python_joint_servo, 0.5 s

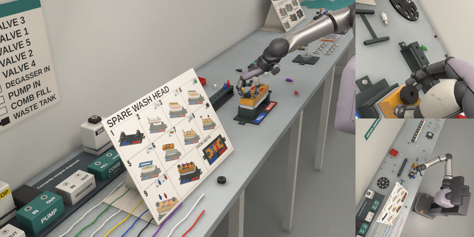R joints 136 67 34 123 71 42 -134, 472 -191 98, -1 0 -100, 96 28 -1, 28, tips 13 19 105, 20 60 105, 5 60 105, -9 34 55. Torso joints 770. Base. Camera -52 1092 711, 49 -75 -45, -85 -53 -5
arm.servo_j([2.381, 1.174, 0.589, 2.154, 1.232, 0.727, -2.341])
arm.gripper.move(0.028)
arm.move_thumb(0.013, 0.019, 0.105)
arm.move_index(0.020, 0.060, 0.105)
arm.move_middle(0.005, 0.060, 0.105)
arm.move_ring(-0.009, 0.034, 0.055)
torso.move(0.770)
base.move(0.000, 0.000, 0.000)

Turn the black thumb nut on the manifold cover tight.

arm.servo_j([2.399, 1.179, 0.565, 2.131, 1.312, 0.669, -2.496])
arm.gripper.move(0.004)
arm.move_thumb(0.014, 0.037, 0.100)
arm.move_index(0.019, 0.049, 0.104)
arm.move_middle(0.005, 0.050, 0.103)
arm.move_ring(-0.009, 0.034, 0.052)
